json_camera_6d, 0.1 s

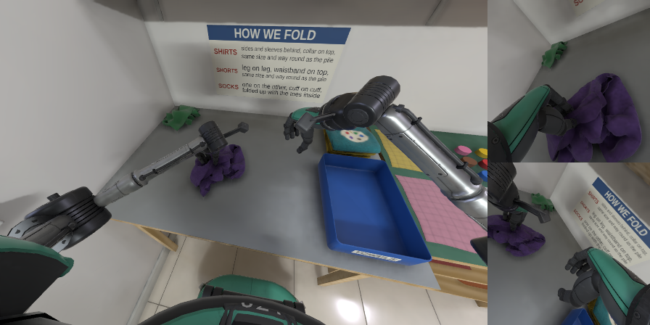R 147 -58 470, -1 58 82, -37 -76 53, 40, tips 15 19 124, 21 74 125, 4 74 125, -13 75 122, -28 76 109. L -114 -12 620, 3 64 77, 53 64 -55, 3, tips 15 -34 126, 21 -52 126, 4 -51 126, -13 -47 122, -27 -50 110. Base. Head 9 43. Camera 527, -2 -65 -76
{"right": {"position": [0.147, -0.058, 0.470], "rotation": [-0.929, 0.298, -0.219, -0.369, -0.761, 0.533], "gripper": 0.040, "thumb": [0.015, 0.019, 0.124], "index": [0.021, 0.074, 0.125], "middle": [0.004, 0.074, 0.125], "ring": [-0.013, 0.075, 0.122], "little": [-0.028, 0.076, 0.109]}, "left": {"position": [-0.114, -0.012, 0.620], "rotation": [0.845, -0.424, 0.327, 0.535, 0.638, -0.555], "gripper": 0.003, "thumb": [0.015, -0.034, 0.126], "index": [0.021, -0.052, 0.126], "middle": [0.004, -0.051, 0.126], "ring": [-0.013, -0.047, 0.122], "little": [-0.027, -0.050, 0.110]}, "base": [0.000, 0.000, 0.000], "head": [0.151, 0.751]}

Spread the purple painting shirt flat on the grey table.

{"right": {"position": [0.147, -0.058, 0.470], "rotation": [-0.929, 0.298, -0.219, -0.369, -0.761, 0.533], "gripper": 0.040, "thumb": [0.015, 0.019, 0.124], "index": [0.021, 0.074, 0.125], "middle": [0.004, 0.073, 0.125], "ring": [-0.013, 0.075, 0.122], "little": [-0.028, 0.076, 0.109]}, "left": {"position": [-0.114, -0.012, 0.620], "rotation": [0.845, -0.424, 0.327, 0.535, 0.638, -0.555], "gripper": 0.000, "thumb": [0.019, -0.073, 0.108], "index": [0.019, -0.032, 0.117], "middle": [0.005, -0.042, 0.120], "ring": [-0.013, -0.047, 0.122], "little": [-0.027, -0.050, 0.110]}, "base": [0.000, 0.000, 0.000], "head": [0.149, 0.750]}
